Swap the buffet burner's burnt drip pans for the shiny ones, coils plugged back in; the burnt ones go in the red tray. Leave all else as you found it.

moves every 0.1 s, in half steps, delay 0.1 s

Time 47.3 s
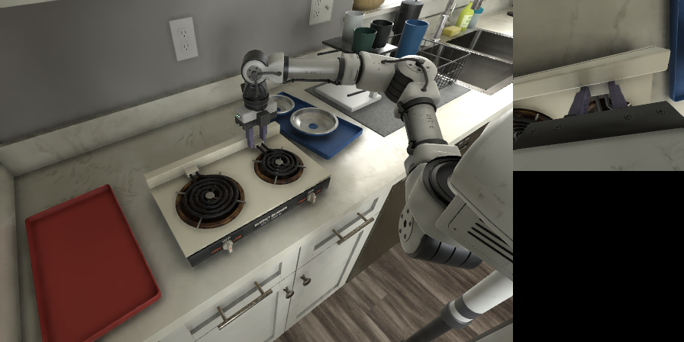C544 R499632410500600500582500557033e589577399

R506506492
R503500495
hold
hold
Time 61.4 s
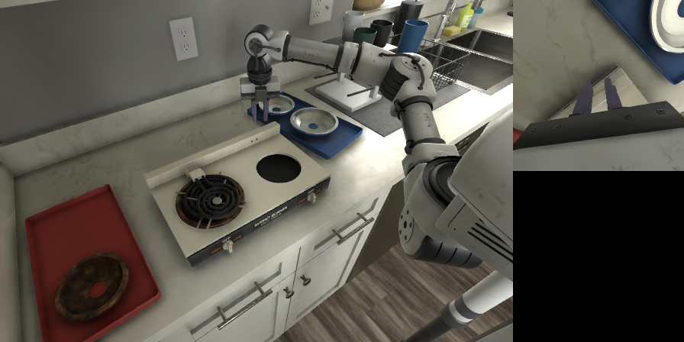C544 R502623433500600500600500509023e586575399

R560516593502512499500
R559518592503512500500
R560520590503510500500
R560520590500510500500
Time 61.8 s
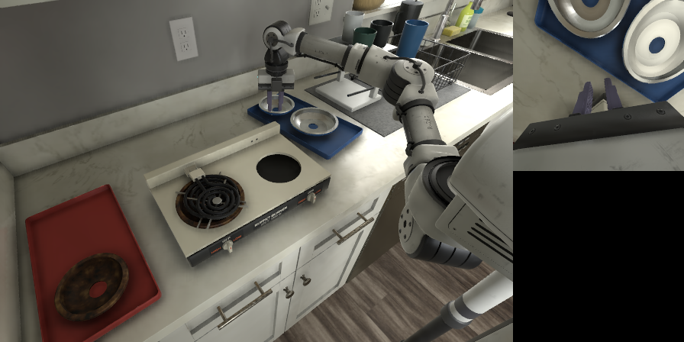C544 R516627455500600500600500500023e588580400

R558520590500510500500
R555520587502510499500
R550518578503508500500
R543516566
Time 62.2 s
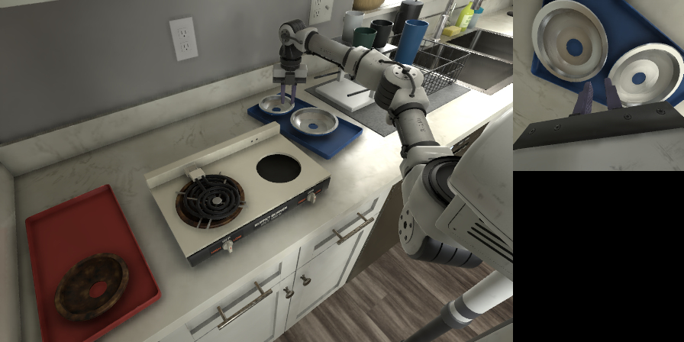C544 R528631473500600499600500493023e583583402

R531516549502504499500
R519514531
R509510516
R504504507
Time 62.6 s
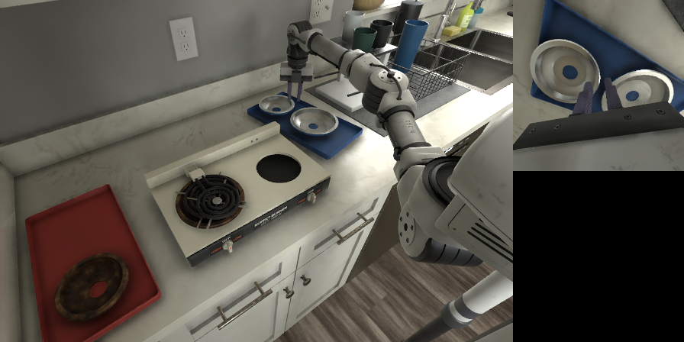C544 R533634480500600500600500491023e577586402

hold
hold
R500500500
hold
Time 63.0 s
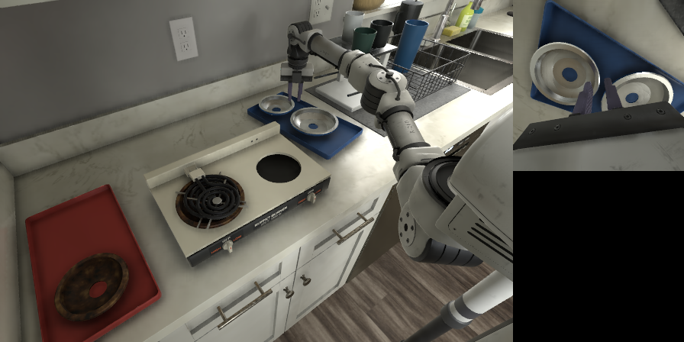C544 R533635481500600500600500491023e577586402

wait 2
R498514510
R496528517501502502500
R498534513
R501528507500500500500
